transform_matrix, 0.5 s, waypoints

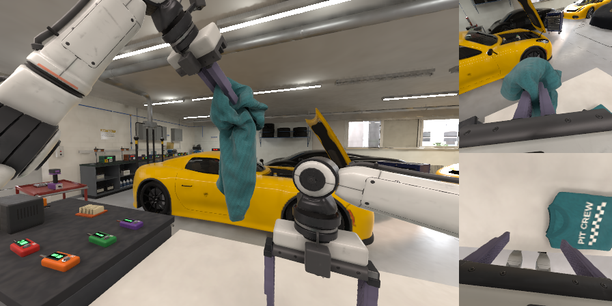R 441 1 271, 0 0 -100, 0 -100 0, 128. L 559 205 709, 84 -22 -50, -25 -97 0, 15. Base. Head 23 3. Camera 154 35 580, 92 39 -5, 39 -92 0
right matrix: 1.000 0.000 0.000 0.441 0.000 -1.000 0.001 0.001 0.000 -0.001 -1.000 0.271; gripper: 0.128
left matrix: 0.484 -0.255 0.837 0.559 -0.128 -0.967 -0.220 0.205 0.866 -0.001 -0.500 0.709; gripper: 0.015
base: 0.000 0.000 0.000
head: 0.400 0.052

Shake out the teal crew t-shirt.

left matrix: 0.484 -0.259 0.836 0.558 -0.130 -0.966 -0.224 0.205 0.866 -0.001 -0.501 0.667; gripper: 0.008
head: 0.399 0.053
